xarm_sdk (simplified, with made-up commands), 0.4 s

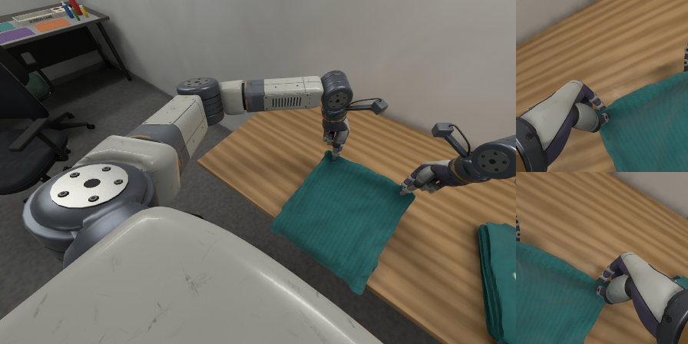R 581 -97 135, -40 25 -88, 91 2 -41, 0, tips 13 37 124, 17 54 125, 7 45 63, -10 43 56, -22 42 51. L 578 106 134, -39 -27 -88, -91 -1 41, 0, tips 17 -38 124, 17 -54 124, 7 -45 62, -10 -43 56, -22 -41 51. Base. Head 39 54. Camera 107 46 610, 46 37 -81, 63 -78 0
right.set_servo_cartesian([580.6, -97.4, 134.6, -155.0, -13.7, 84.9])
right.set_gripper_position(0)
right.move_thumb(13.2, 37.4, 123.9)
right.move_index(16.8, 54.4, 124.7)
right.move_middle(6.6, 45.1, 62.6)
right.move_ring(-10.2, 43.2, 55.8)
right.move_little(-21.9, 42.0, 50.7)
left.set_servo_cartesian([577.6, 105.8, 134.2, 155.1, -13.8, -83.1])
left.set_gripper_position(0)
left.move_thumb(16.8, -38.0, 123.6)
left.move_index(16.7, -54.2, 124.5)
left.move_middle(6.7, -44.8, 62.4)
left.move_ring(-10.0, -43.0, 55.9)
left.move_little(-21.6, -41.4, 51.1)
base.move(0.0, 0.0, 0.0)
head.move(38.8, 54.3)

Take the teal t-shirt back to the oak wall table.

right.set_servo_cartesian([615.3, -96.8, 100.6, -155.8, -13.7, 84.6])
right.move_thumb(20.4, 75.2, 103.8)
right.move_index(23.6, 20.4, 103.6)
right.move_middle(6.6, 45.2, 62.6)
right.move_ring(-10.7, 42.8, 55.2)
right.move_little(-21.5, 41.9, 50.6)
left.set_servo_cartesian([612.1, 107.3, 99.9, 155.6, -13.6, -83.1])
left.move_thumb(19.7, -72.9, 104.5)
left.move_index(23.2, -21.1, 104.1)
left.move_middle(6.6, -44.3, 63.3)
left.move_ring(-9.9, -42.6, 55.8)
left.move_little(-21.2, -41.4, 51.1)
